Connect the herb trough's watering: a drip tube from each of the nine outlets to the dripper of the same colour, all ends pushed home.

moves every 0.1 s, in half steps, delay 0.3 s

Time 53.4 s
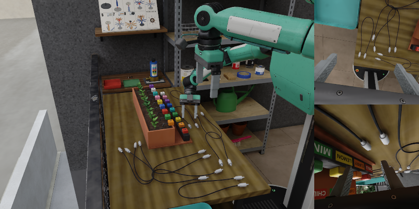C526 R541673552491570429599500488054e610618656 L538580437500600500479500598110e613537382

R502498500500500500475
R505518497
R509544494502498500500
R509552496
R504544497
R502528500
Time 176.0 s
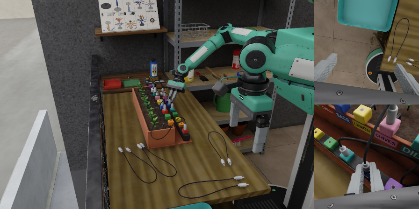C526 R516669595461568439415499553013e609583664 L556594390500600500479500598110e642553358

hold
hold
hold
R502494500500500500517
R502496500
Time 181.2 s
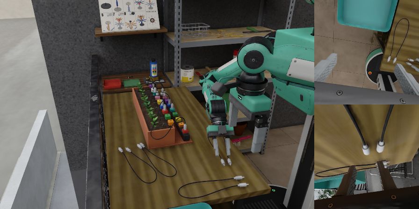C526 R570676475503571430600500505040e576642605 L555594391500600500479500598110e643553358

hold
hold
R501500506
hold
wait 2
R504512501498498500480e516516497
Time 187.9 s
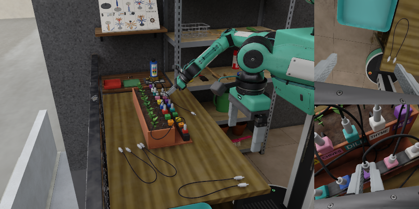C526 R513663609431572503504500600013e616590666 L555594391500600500479500598110e642553358

hold
hold
R504506499
R504514499
R504516499
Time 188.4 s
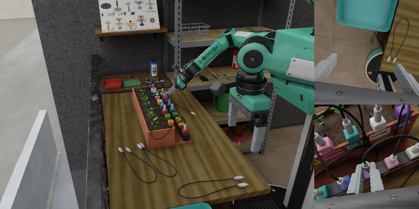C526 R512662609431572503504500600013e616590666 L555594391500600500479500598110e642553358

R502512500
R502512502
R502514502e489500496
R504516501e491504496
R504522501
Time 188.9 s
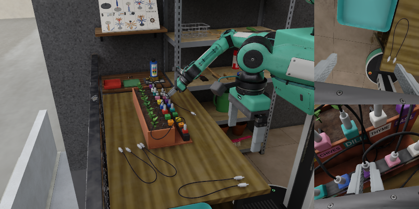C526 R513666609431572502504500600013e615591666 L555594391500600500479500598110e642553358

R504538501
R504546501
R504546501
R505536503
R502518502
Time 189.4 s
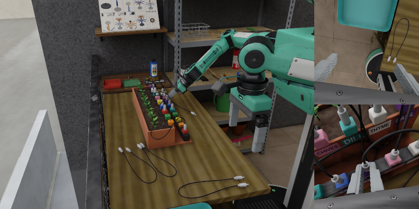C526 R513668609428570503504500600013e614592666 L556594391500600500479500598110e642553358

R502498500
R502494500
hold
hold
hold
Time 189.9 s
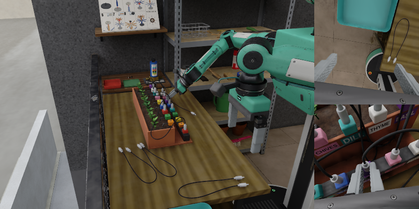C526 R513669609430571503504500600013e614592665 L555594391500600500479500598110e642553358

R502496500500500502517
hold
hold
hold
R502500500
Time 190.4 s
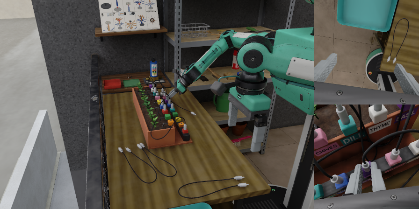C526 R513668609430571503504500600027e614592665 L555594391500600500479500598110e643553358

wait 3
R508496500494506491510
R514490499490512480500
R522482498486514472500
R530478496483514469500
R535478493482516469500
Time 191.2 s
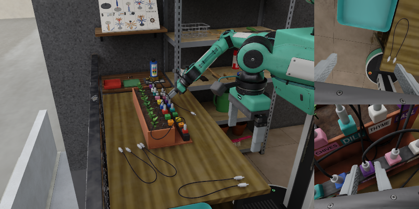C526 R513668609432573503505501600036e614592665 L555594391500600500479500598110e642553358

R537480491482516469500
R540488484481516467500
R541496482483516467500
R542502477483516469500
R542506477483518469500
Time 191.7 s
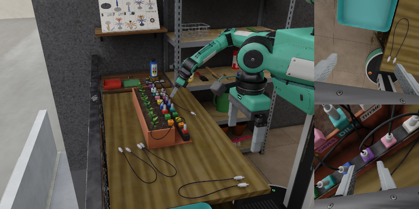C526 R520664608454589499521512597040e615589666 L555594391500600500479500598110e642553358

R540508476482518469500
R540508476481516467500
R540508476483516467500
R540508474483516469500
R538508474483516469500
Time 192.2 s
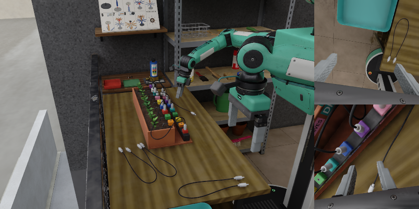C526 R531664602480597489540519590040e613590665 L555594391500600500479500598110e642553358

R538508476482516469500
R538510474482516469500
R536510476482516469500
R534514477483516469500
R533518479483516467500
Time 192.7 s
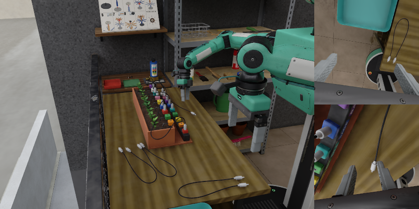C526 R540667595506596474558518579040e610592664 L555594391500600500479500598110e642553358

R527524480481516467500e482516489
R520524486482516469500e484520489
R512520489483516469500e485526489
R511518492484516471500e485530487
R507510494487512478500e488520490
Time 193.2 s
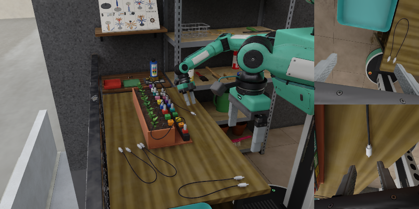C526 R549672590528586457573510567040e608596662 L555594391500600500479500598110e643553358

R505506497491508485500
R504500497
hold
R504498499500500500500
hold
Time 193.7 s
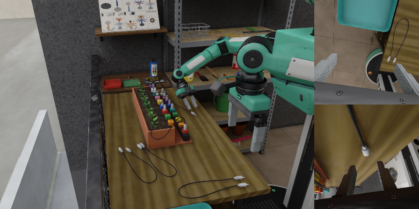C526 R550676588540572443582500557040e605601660 L555594391500600500479500598110e643553358

R502500500500500500486
R502512502
R505528503500498500500
R504534501
R502532500
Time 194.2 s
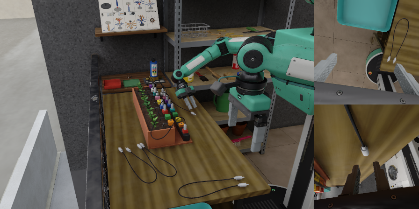C526 R551676588540571442582500557026e605601660 L555594391500600500479500598110e643553358

R502524500
R502514502
R502504500
hold
hold
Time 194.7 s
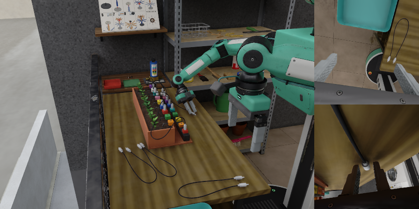C526 R551684588541571442582500558026e604605658 L555594391500600500479500598110e643553358

hold
R502498500500500500474
hold
hold
hold
hold
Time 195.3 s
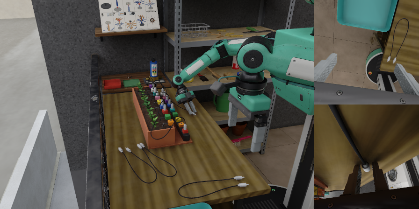C526 R551685588541571442582500558014e604605658 L555594391500600500479500598110e643553358

hold
R497482505509496513500
R492464510517490523500
R485434515522488530500
R483414516522488530500
R479400518522488530500
R477398519520488531500
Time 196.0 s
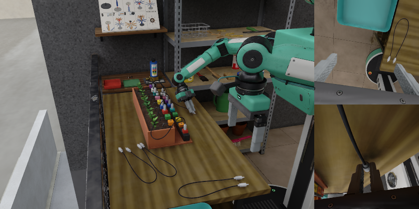C526 R550681589537577448580503560012e605602660 L555594391500600500479500598110e642553358

R477400519520488531500
R476398521522486530500
R470400524522486530500
R461406530522488530500
R444430544522488530500
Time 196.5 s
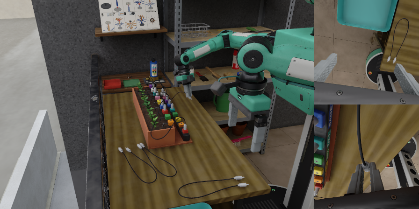C526 R544657594517593468571511570013e610591664 L555594391500600500479500598110e642553358

R426456556522488530500
R413480564523488532500
R409492567523488532500
R408496568523488532500e484506493
R408496568523488532500e482506491
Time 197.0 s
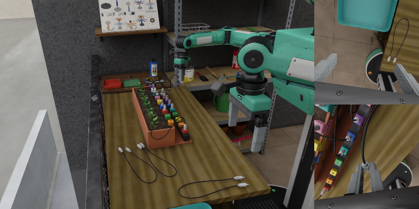C526 R531637604493599488558514580013e610587665 L555594391500600500479500598110e642553358

R407498566523488532500e484506493
R409502565523488532500
R413514562525488532500
R424532556523488532500
R447546539523488532500
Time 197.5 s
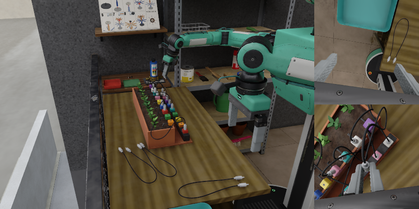C526 R506635621466594505545511588013e607588663 L555594391500600500479500598110e643553358

R472550522523488532500
R489538508520488527500
R496524501514490520500
R498510500
hold
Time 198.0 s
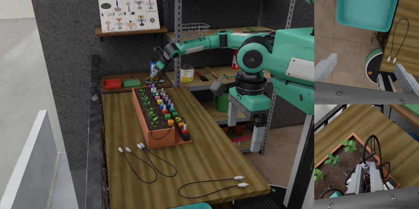C526 R489644633440578519533503594013e606591662 L555594391500600500479500598110e643553358

R502500500
hold
hold
hold
R504506499
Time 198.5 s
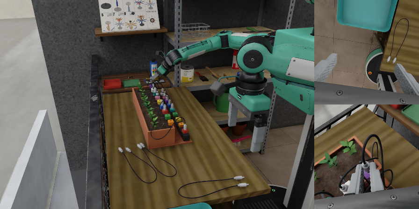C526 R488647634433571520529500596013e608592663 L555594391500600500479500598110e643553358

R504514497
R504514497
R502512500
R502512500
R502514500
R502514500
